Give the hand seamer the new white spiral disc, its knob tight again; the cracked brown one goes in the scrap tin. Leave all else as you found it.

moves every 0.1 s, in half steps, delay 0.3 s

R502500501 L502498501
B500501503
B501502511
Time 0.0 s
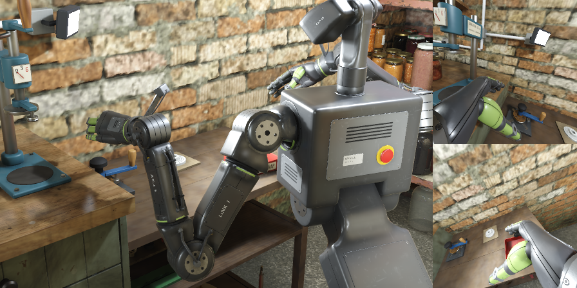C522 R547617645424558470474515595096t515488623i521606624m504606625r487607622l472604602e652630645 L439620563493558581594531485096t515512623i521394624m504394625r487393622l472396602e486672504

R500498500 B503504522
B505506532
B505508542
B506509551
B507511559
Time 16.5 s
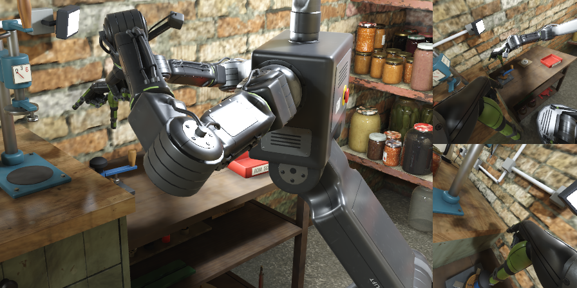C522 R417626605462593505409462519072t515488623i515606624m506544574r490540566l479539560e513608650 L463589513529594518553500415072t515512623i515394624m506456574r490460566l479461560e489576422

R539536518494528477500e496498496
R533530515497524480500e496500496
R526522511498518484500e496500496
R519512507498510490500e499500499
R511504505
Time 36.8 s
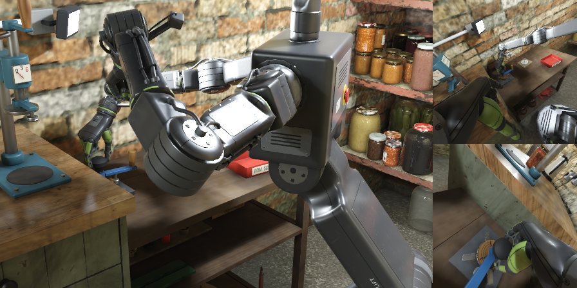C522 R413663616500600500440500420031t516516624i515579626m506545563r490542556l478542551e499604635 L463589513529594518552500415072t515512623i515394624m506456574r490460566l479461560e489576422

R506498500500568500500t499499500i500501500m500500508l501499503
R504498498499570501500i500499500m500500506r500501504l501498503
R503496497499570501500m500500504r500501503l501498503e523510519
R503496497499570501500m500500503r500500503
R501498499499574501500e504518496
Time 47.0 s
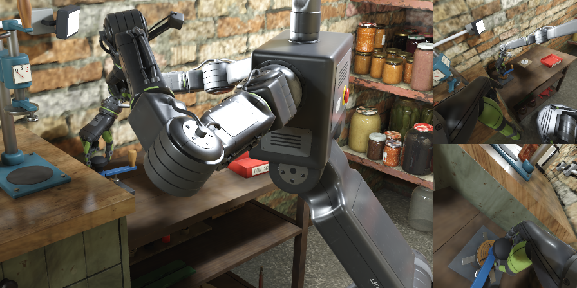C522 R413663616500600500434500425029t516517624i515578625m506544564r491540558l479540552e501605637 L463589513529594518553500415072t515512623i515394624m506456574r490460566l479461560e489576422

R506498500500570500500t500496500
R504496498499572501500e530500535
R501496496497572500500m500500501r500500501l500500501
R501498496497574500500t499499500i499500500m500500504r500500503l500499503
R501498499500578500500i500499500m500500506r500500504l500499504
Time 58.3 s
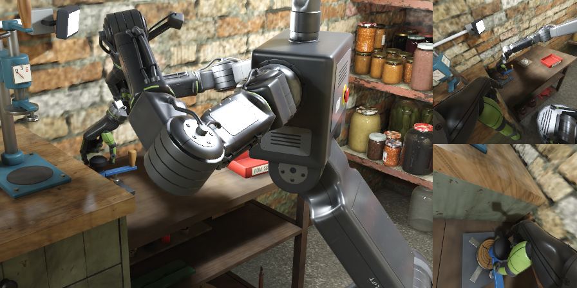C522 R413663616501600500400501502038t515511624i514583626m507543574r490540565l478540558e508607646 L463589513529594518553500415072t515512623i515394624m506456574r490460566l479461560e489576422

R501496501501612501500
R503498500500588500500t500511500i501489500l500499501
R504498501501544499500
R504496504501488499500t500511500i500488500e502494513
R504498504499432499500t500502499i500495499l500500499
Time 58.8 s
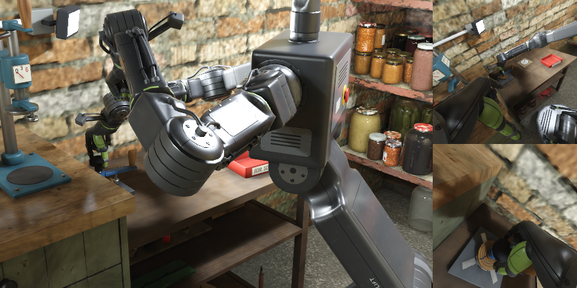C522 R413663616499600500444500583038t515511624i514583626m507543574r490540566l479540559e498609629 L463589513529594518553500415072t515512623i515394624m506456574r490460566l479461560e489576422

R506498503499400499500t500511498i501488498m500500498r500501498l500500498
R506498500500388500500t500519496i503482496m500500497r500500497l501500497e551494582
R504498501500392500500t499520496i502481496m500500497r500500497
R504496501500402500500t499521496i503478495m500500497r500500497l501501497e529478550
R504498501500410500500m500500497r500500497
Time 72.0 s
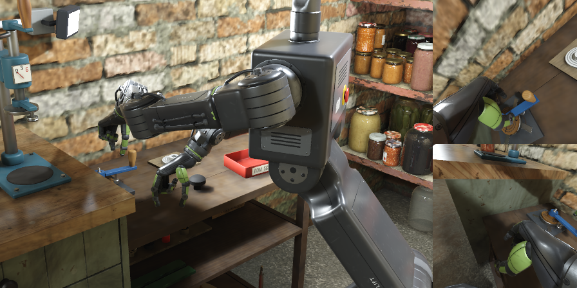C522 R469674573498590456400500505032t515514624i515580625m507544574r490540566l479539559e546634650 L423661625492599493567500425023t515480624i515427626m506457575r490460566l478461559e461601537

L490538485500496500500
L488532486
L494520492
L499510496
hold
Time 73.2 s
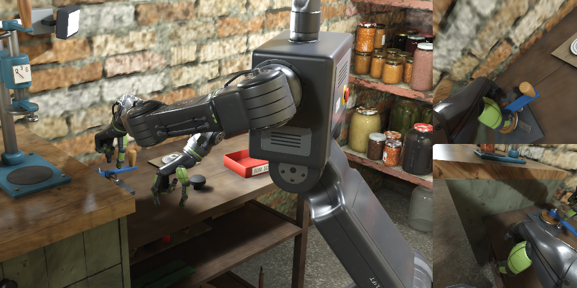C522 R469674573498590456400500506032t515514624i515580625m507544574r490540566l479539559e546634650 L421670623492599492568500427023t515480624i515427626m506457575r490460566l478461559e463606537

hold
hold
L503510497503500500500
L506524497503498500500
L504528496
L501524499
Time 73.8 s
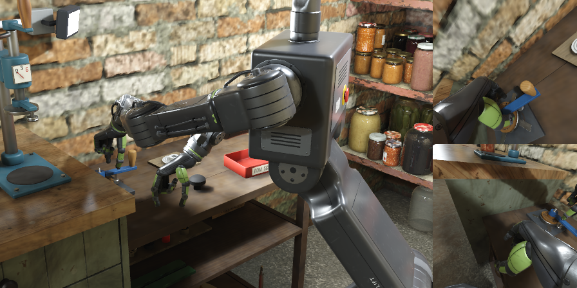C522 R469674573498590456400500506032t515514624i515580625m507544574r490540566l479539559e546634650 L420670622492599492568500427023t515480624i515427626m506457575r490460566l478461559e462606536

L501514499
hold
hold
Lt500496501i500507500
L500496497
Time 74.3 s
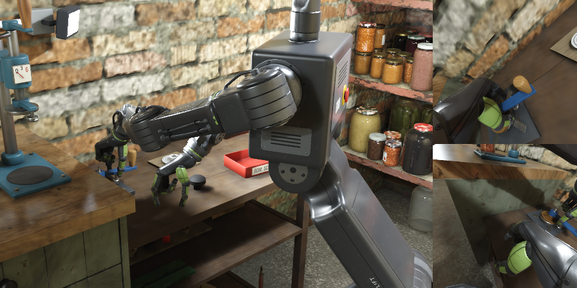C522 R469674573498590456400500506032t515514624i515580625m507544574r490540566l479539559e546634650 L421677622492599493569500427023t515480624i515427626m506457575r490460566l478461559e465609537

Lt500495500i500507499
Lt500494500i501507500
Lt500494500
Lt500495500i501505500
Lt500495499i500500499
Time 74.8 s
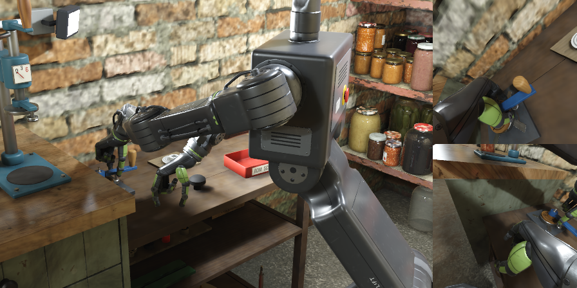C522 R469674573498590456400500506032t515514624i515580625m507544574r490540566l479539559e546634650 L421677622492599493569500427015t515475625i515434625m506457575r490460566l478461559e465609537

Lt500492498i501510497m500500499r500500499
Lt502476491i504526489m500500497r500500497l501500498
Lt504463482i508540479
Lt505459478i507542475m500500497r500500497l501499497
Lm500500497r500500497
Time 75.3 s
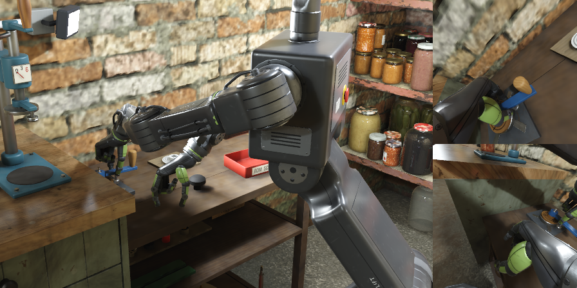C522 R469674573498590456400500506032t515514624i515580625m507544574r490540566l479539559e546634650 L421677622492599493569500427008t515470624i516437625m506456574r490460566l478461559e465609537

Lt506460479m500500497r500500497l501500498
Li508541475m500500497r500500497l500500498
Li508542475m500500497r500500497l500500498
hold
L503492497m500500497r500499497l500499498
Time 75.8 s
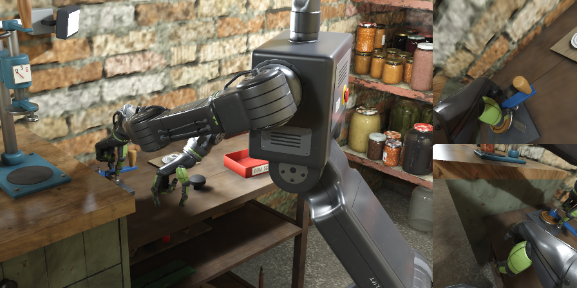C522 R469674573498590456400500506032t515514624i515580625m507544574r490540566l479539559e546634650 L421677622492599493569500427005t515468624i516438625m507456569r490460561l479460555e465609537

L503488497
L500488497m500500497l500499498
L500488497
L501488496m500499498r500499499l500499499
L501488496
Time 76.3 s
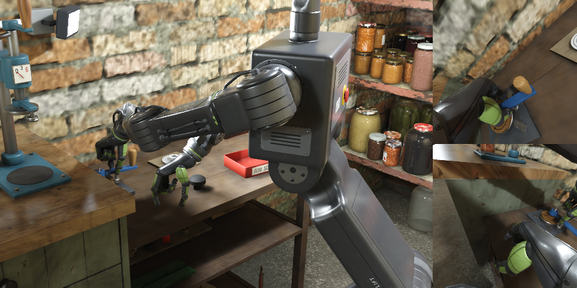C522 R469674573498590456400500506032t515514624i515580625m507544574r490540566l479539559e546634650 L421676622492599494569501427006t515468624i516438625m507456565r490459557l478459552e464609537

hold
L500494497r499498499
hold
hold
L501474496
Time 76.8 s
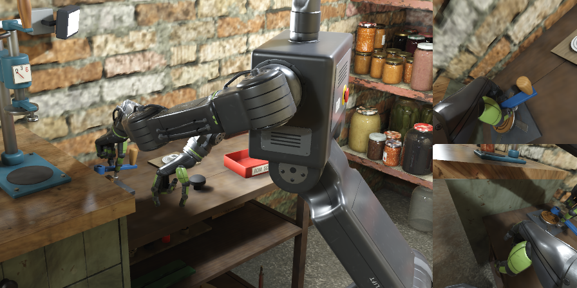C522 R469674573498590456400500506032t515514624i515580625m507544574r490540566l479539559e546634650 L421674622492599494569501427006t515468624i516438625m507455563r490458556l478458551e463608536

L503450494
L505434491e476468485
L510428490
L515422481501502499500
L522420471
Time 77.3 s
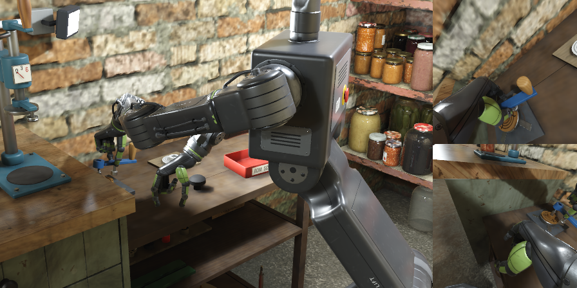C522 R469674573498590456400500506032t515514624i515580625m507544574r490540566l479539559e546634650 L421668622492599494569501427006t515468624i516438625m507455563r490457556l478458551e462606535

L530416460503500497500
L536414451501500496500e468466450
L539412448501500496500e471462450
L540412450501500496500
L540414450501500496500
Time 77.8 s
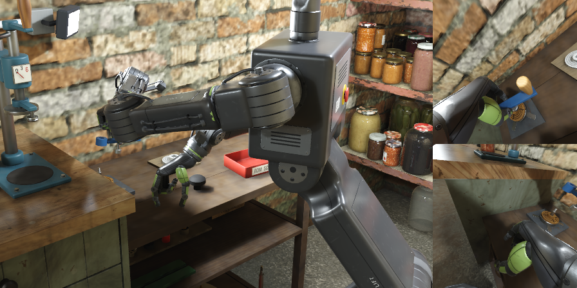C522 R469674573498590456400500505032t515514624i515580625m507544574r490540566l479539559e546634650 L426647615494600495569501427006t515468624i516438625m507455563r490457556l478458551e453598525

L539414451501500496500
L539416451501500496500
R497498500501502501500 L540414450501500496500e488460466
R483494512501510501500 L540414450501500496500e489458465
R468488525500516500500 L540414450503500497500e492460470
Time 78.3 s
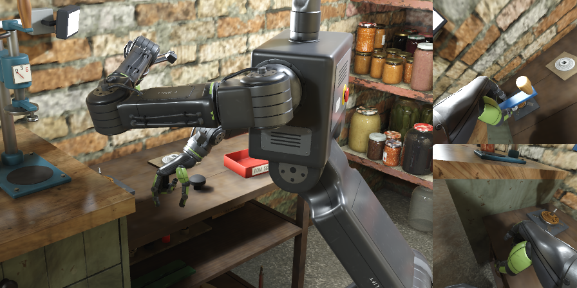C522 R469674573498590456400500505032t515514624i515580625m507544574r490540566l479539559e547634650 L437624603497600498569501428006t515468624i516438625m507455563r490457556l478458551e447589513

R450484541500524500500 L539416451503500494500e494462475
R437482551500532500500 L539416451e497462477
R430478555500534500500 L539416454501500496500e498456479
R430478555500534500500 L537422455501500496500
R429476557501534501500 L530436463
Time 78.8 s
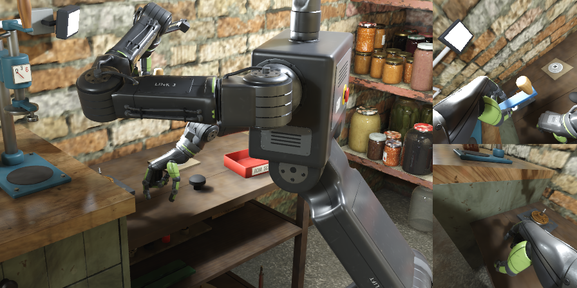C522 R460672580491590457402500520032t515514624i515580625m507544574r490540566l479539559e545634649 L447601590500600501569500428006t515468624i516438625m507455563r490457556l478458551e445579504

R430478555501534501500 L521456473501500499500
R430478555501536501500 L511476486
R430478555501536501500e454494481
R430478555500534500500e450488483
R430478555500534500500e449488478
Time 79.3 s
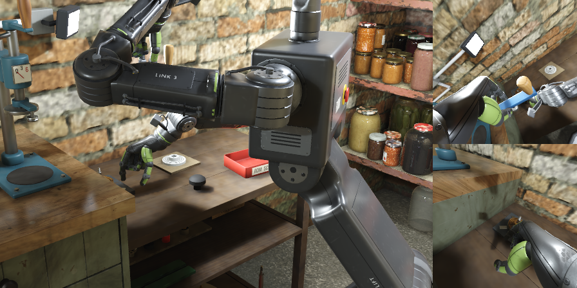C522 R440667596478590462414500550032t515514624i515580625m507544574r490540566l479539559e537634646 L455585581502600503569501428006t515468624i516438625m507455563r490457556l478458551e445569500

R432480554501534501500e449486473
R435488551501532501500
R450514538501526501500
R468538525501518501500
R486546512
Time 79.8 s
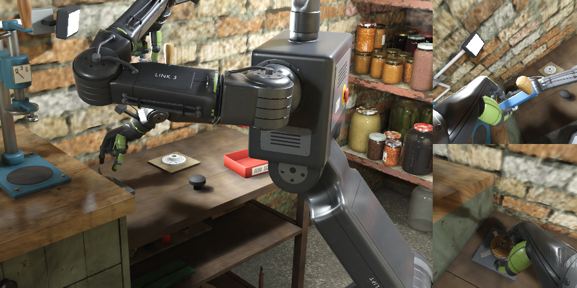C522 R420662611467590471434500575032t515514624i515580625m507544574r490540566l479539559e523631640 L455584581502600503569500428006t515468624i516438625m507455563r490457556l478458551e445569500

R497542503
R503524500
hold
hold
hold
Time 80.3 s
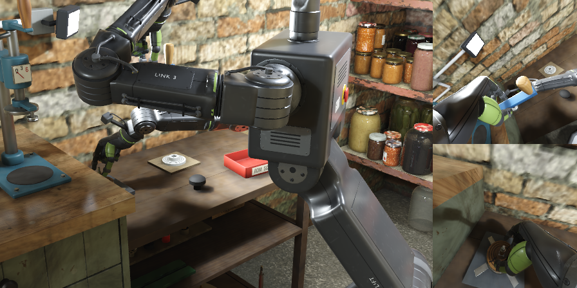C522 R413672616464590475442500582032t515514624i515580625m507544574r490540566l479539559e519632634 L455585581502600503569500428006t515468624i516438625m507455563r490457556l478458551e445569500

R501498499
hold
R503498497 L503498500
hold
hold
Lt507461479
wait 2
R503500500
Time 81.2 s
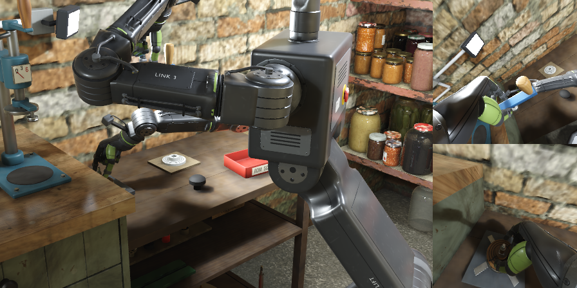C522 R414672616464590475442500582032t515514624i515580625m507544574r490540566l479539559e519632633 L455585582502600503569500428006t515468624i516438625m507455563r490457556l478458551e445569500

R503506500501500499500
R501510501
R501508501
R503508500499500499500
R503508500
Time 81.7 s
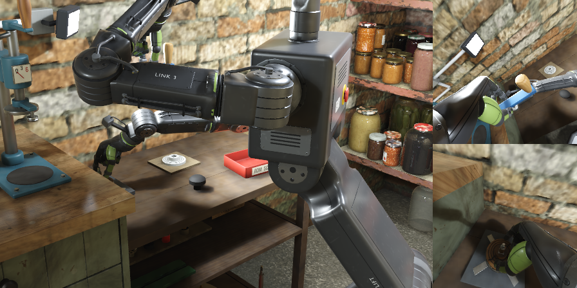C522 R414673616464590475442500582032t515514624i515580625m507544574r490540566l479539559e519633633 L455585582502600503569500428006t517468624i516438625m507455563r490457556l478458551e445569500

R501508499
R501508499
R501508499
R503510500
R501498499 Lt504462480i509542475
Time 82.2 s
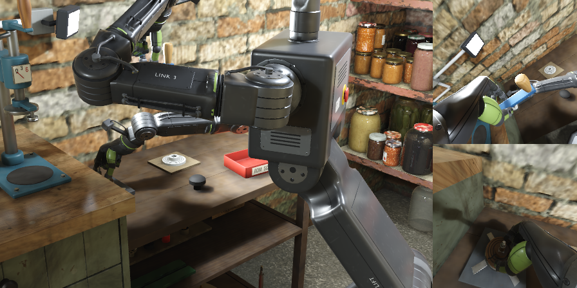C522 R414676616465590474442501582032t515514624i515580625m507544574r490540566l479539559e519633633 L455585582502600503569500428006t517468624i516438625m507455563r490457556l478458551e445569500

hold
hold
hold
hold
hold
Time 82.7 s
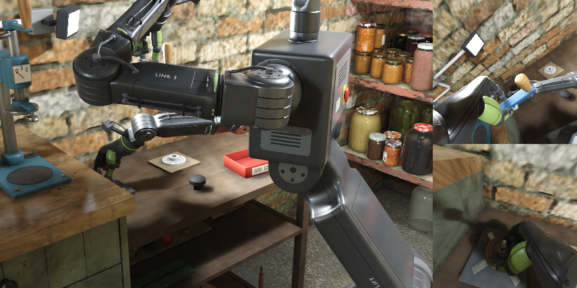C522 R414677616465590474442501582032t515514624i515579625m507544574r490540566l479539559e519633632 L455585582502600503569500428006t517468624i515438625m507455563r490457556l478458551e445569500

R503498500t500506500i500494500
Rt500512500i500488500
Ri500488500
Rt500510500i500495500
Rt499500500i500501500 Lt503462480
Rt500507498i501490498r500500499
Rt501516495i503479494m500500497r500500497l500501498
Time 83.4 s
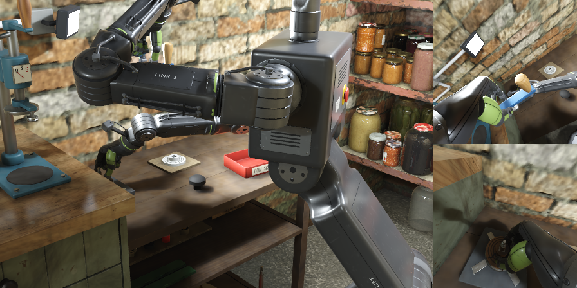C522 R414677616465590474442501582019t515523625i515570626m507544574r490540566l479539559e519633632 L455585582502600503569500428006t517468624i515438625m507455563r490457556l478458551e445569500

Rt502524492i504473491l501500497
Rt502521494i503479493m500500497r500500497l501501497
Rt501512497i501486496m500500497r500500497l501501497
Rt500509498i500489497m500500497r500500497
Rm500500497r500500497l500500498
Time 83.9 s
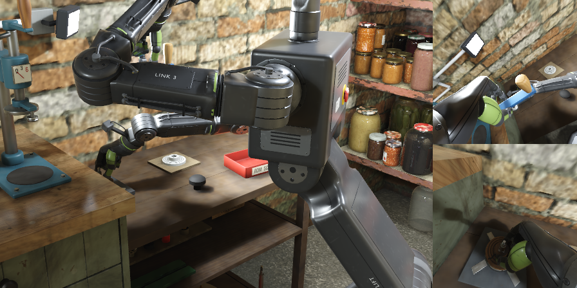C522 R414677617465590474442501582016t516525624i516568625m507544571r490540564l479539557e519633632 L455585582502600503569500428006t516468624i515438625m507455563r490457556l478458551e445569500

Rm500500497r500500497l500500498
Rt501510498m500500497l500500498
hold
Rm500500497r499501498l500501498
hold
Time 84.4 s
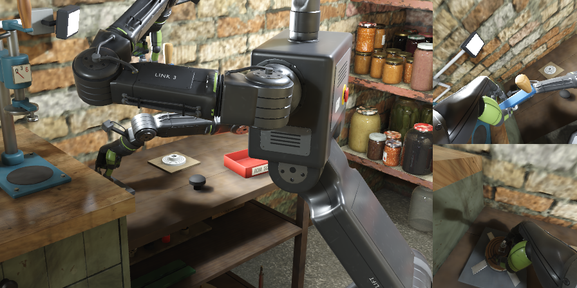C522 R414677617465590475442501582016t515525624i515568625m507544567r491540559l479540554e519633632 L455585582502600503569500428006t516468624i515438625m507455563r490457556l478458551e445569500

hold
R503476497m500501499r500502499l500501499
R503452497
R501438499t500511497i502487497 Lt502462480i509543474
R503438500t500510498i502489498
R504438501500502500500
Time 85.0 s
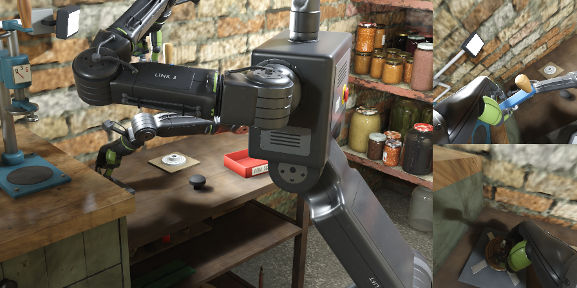C522 R414675617465590475442501582016t516525624i515569625m507544563r490541556l478541551e519633632 L455585582502600503569500428006t516468624i515438625m507455563r490457556l478458551e445569500

R510440504
R524448509500506500500t501513497i502487496e506488523 Lt509463481
R544460517500512500500t502516496i502484495e520496528
R570480528500518500500t502518495i503482494e542510529 Lt515464482
R590500534500524500500t502521494i503480494e561520528
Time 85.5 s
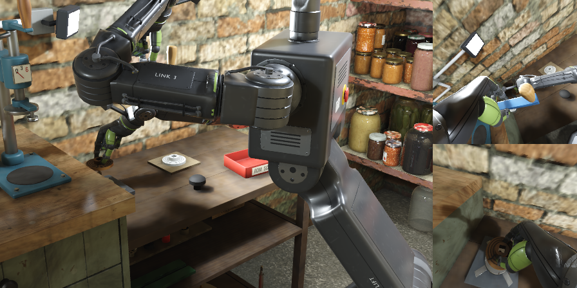C522 R415659617464590475443500582017t515524624i515568625m507545562r490543556l478542550e518630636 L455585582502600503569500428005t508466623i516438625m507455563r490457556l478458551e445569500

R600510538500526500500t502523493i503478493e570522528 Lt515464481
R600514540500528500500t503524492i503477492e573518525
R600516540500528500500e574514524
R597514538500526500500 Lt512462480
R598516539501526499500
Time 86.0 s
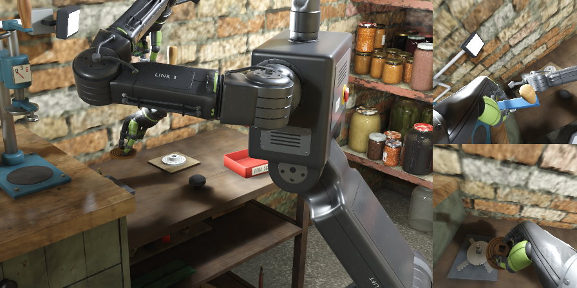C522 R434656625460590482459500591016t515525624i515567625m507545562r490543556l478542550e531633644 L455585582502600503569500428005t509467623i517438625m507455563r490457556l478458551e445569500

R598516539501528499500
R598514539500528500500
R600514538500526500500e578488522 Lt504462480i509542475
R600514538500526500500e578480522
R598514539501528499500e577476518
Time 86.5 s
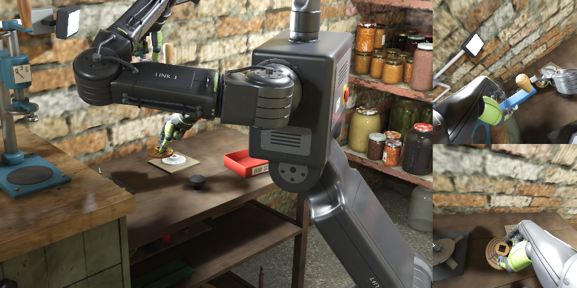C522 R460660637457590493483500599016t515525624i515568625m507545562r490543556l478542550e552635649 L455585582502600503569500428006t518468624i516438625m507455563r490457556l478458551e445569500

R597514538501528499500
R597514538500528500500
R597514538500526500500
R596514539500526500500 Lt501462481
R596514539499528499500e561438520
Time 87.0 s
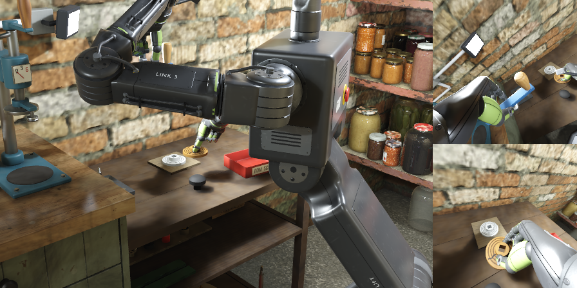C522 R487664648456590504509500600016t516525624i515568625m507545562r490543556l478542550e574630655 L455585582502600502569500428006t519468624i515438625m507455563r490457556l478458551e445569500

R596514536500528497500
R594512535501526499500
R588512535500524500500e551438505
R570508528500520500500e545462493
R551506519501514499500e534482488
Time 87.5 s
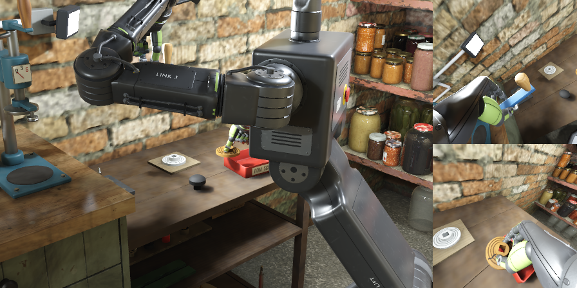C522 R514669660459590515534500594016t516525624i515568625m507545562r490543556l478542550e593615659 L455585582502600502569500428006t518468624i515438625m507455563r490457556l478458551e445569500

R528502508501508499500e520492491
hold
Lt501462481i509543474
hold
R500500497
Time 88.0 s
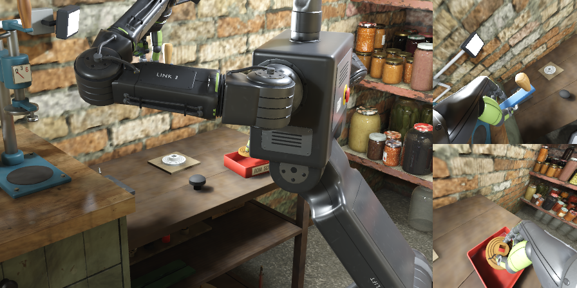C522 R530671667461590521548500588016t516525624i515568625m507545562r490543556l478542550e603604659 L455584582502600502569500428006t518468624i515438625m507455563r490457556l478458551e445569500

R501520499e508526483
R501540499t501523493i504476492e516548466
R500544497e518554459 Lt508463481
R500540497e513548460
R501530499e509530473
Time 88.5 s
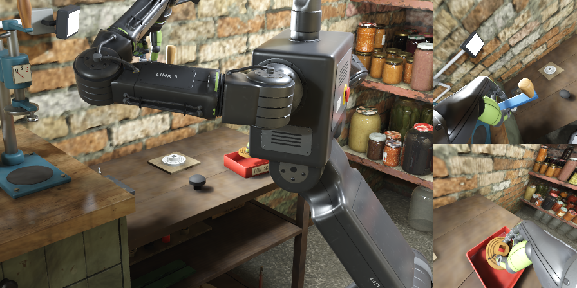C522 R530674667462590521549500587016t516525624i515568625m507545562r490543556l478542550e604607657 L455585582502600502569500428006t512467623i516438625m507455563r490457556l478458551e445569499

R501518499t502518495i503482494 Lt511463481
R501506499t501506499i501494499
Rt500499500i500501500
R500498497t500497500i500503500
Rt500495500i500505500
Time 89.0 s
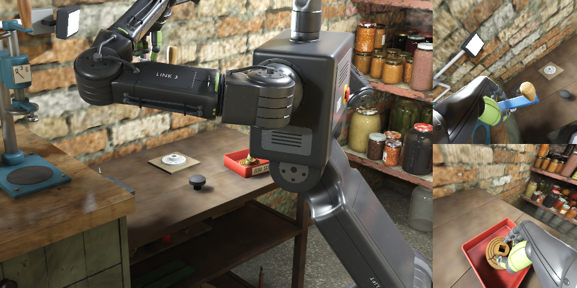C522 R530684667462590521549500587016t515525624i515568625m507545562r490543556l478542550e607617649 L455585582502600502569500428005t511467623i516438625m507455563r490457556l478458551e445569500

Rt500490500i500510500m500499505r500500503l500498504 Lt511462481i509543474
Rt500492500m500499506r500499504l500499503
Ri500505500m500500506r500498507l501498506
Rm499500506r500499504l501499503
R501498499m499500506r500501503l500500502 Lt503462480
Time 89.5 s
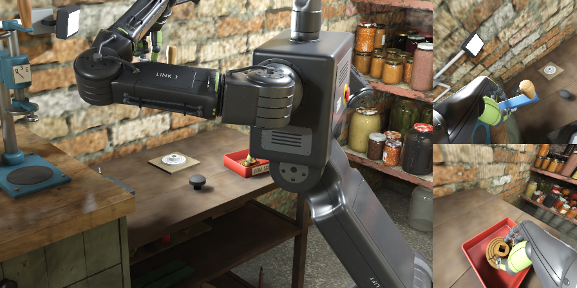C522 R530684667462590521549500587025t515519624i515574625m507544563r490542557l478541551e607618649 L455585582502600502569500428006t513468623i516438625m507455563r490457556l478458551e445569500

Rr500500502l500500502
Rm500500502
Rr500500502
Rr500500502l500500502 Lt500463481
Rr500499501
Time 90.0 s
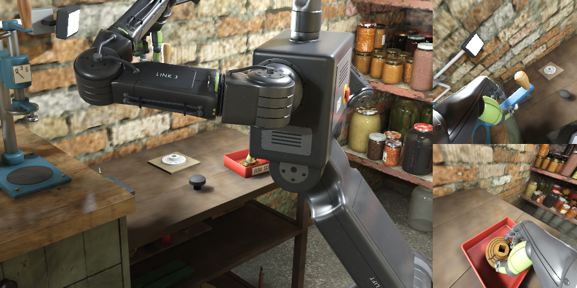C522 R530684667462590521549500587033t514514624i515579625m506544574r490542563l478540557e607618649 L455585582502600502569500428006t520468624i515438625m507455563r490457556l478458551e445569500

Rr500499501
hold
R501492499
R500472497
R497450497500498500500e507486504
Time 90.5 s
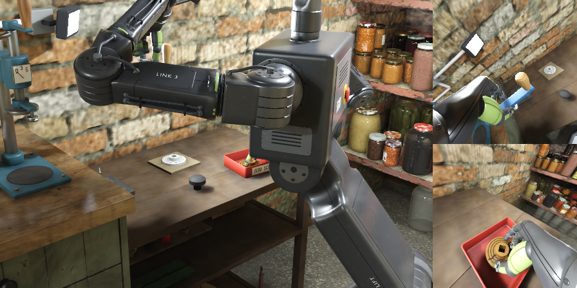C522 R530684667462590521549500587033t514514624i515579625m506544574r490540566l478539560e607618649 L455585582502600502569500428006t519468624i515438625m507455563r490457556l478458551e445569500

R487434499501492499500e509486503 Lt500463481
R473432502501486499500e499480516
R455456504500478500500e484478529
R441484507500470500500
R434500508500466500500
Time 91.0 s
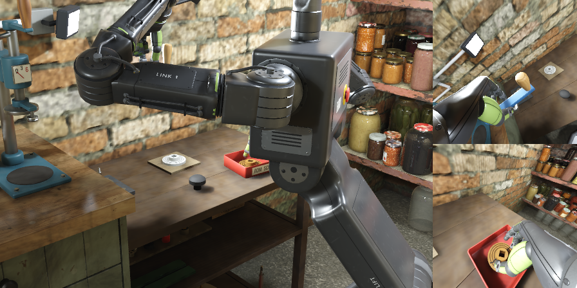C522 R528673667461590520545500589033t514514624i515579625m506544574r490540566l478539560e608615650 L455585582502600502569500428006t518468624i515438625m507455563r490457556l478458551e445569500

R432504507500466500500
R434506506500466500500
R434508506500464500500e469496520
R434508508500464503500
R434506508500466503500
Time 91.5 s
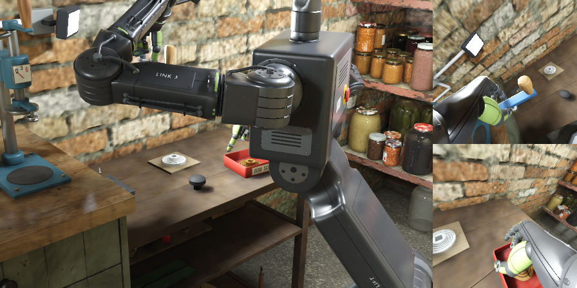C522 R511671669458590508518500598033t514514624i515579625m506544574r490540566l478539560e601613656 L455585582502600502569500428006t515467624i515438625m507455563r490457556l478458551e445569500

R434506506500466500500
R434506506500466500500
R434506508500466500500
R434508508500466500500
R432508507500466500500
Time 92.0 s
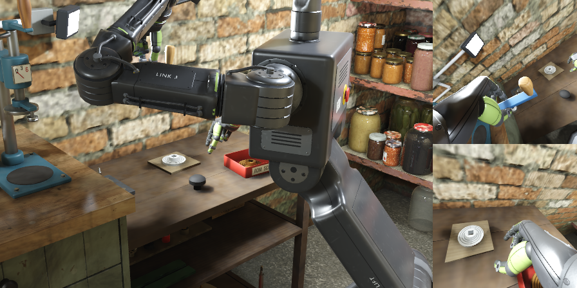C522 R493673671457590494485500599033t515514624i515579625m506544574r490540566l478539560e593614660 L455585582502600502569500428006t514467623i515438625m507455563r490457556l478458551e445569500

R434508506499466501500
R435506507499466501500
R441506507501470501500
R453502505501476501500
R468502502500482500500
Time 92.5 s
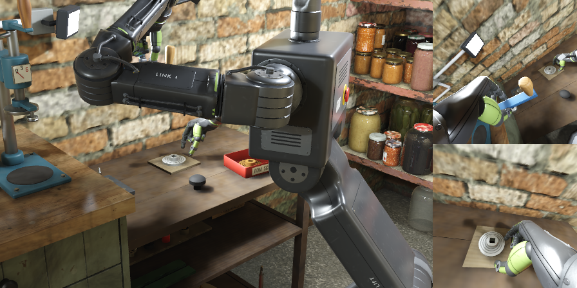C522 R474676673462590480454501589033t515514624i515579625m506544574r490540566l478539560e581618662 L455585582502600502569500428006t514467623i515438625m507455563r490457556l478458551e445569500

R483500500
hold
hold
hold
hold
